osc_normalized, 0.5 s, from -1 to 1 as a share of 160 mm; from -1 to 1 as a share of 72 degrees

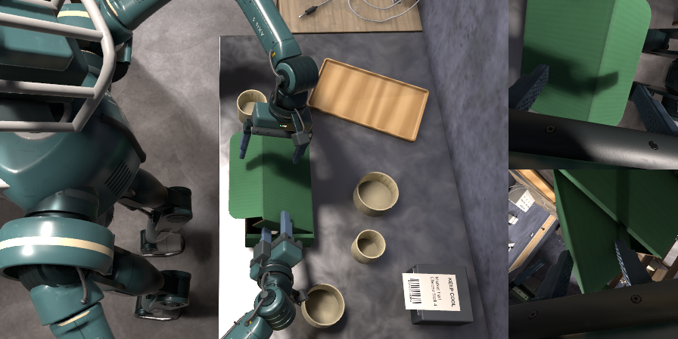R 426 -111 990, 8 89 -46, -62 -32 -72, 54. L 416 19 1071, -21 -29 -93, -98 3 21, 105. Base. Camera 363 -421 1971, 2 41 -91, 100 -3 1

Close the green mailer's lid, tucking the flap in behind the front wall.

[0.000, -0.008, 0.001, 0.000, 0.000, 0.000, 0.04, -0.003, -0.009, -0.008, 0.008, 0.006, 0.011, -0.91, 0.000, 0.000, 0.000]
